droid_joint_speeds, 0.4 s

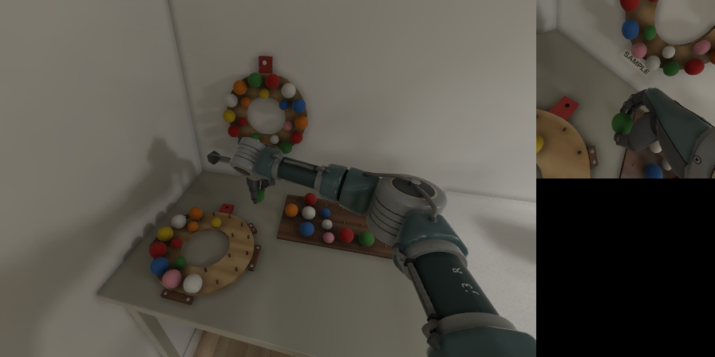R joints 86 21 -88 73 50 -80 77, 702 -54 96, 0 0 -100, 93 -37 0, 37, tips 15 19 124, 24 71 125, 6 71 126, -10 42 57, -22 41 52. Torso joints 671. Base. Head -7 36. Camera 142 -14 558, 81 -10 -58, -13 -99 0

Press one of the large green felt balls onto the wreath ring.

[0.02, -0.67, -0.03, -0.59, -0.03, -0.08, 0.16, 0.78, 0.001, 0.017, -0.004, -0.003, -0.010, -0.003, 0.000, -0.009, -0.004, 0.000, 0.000, 0.000, -0.001, 0.003, -0.001, -0.001, 0.000, 0.000, 0.000, 0.00, 0.00]
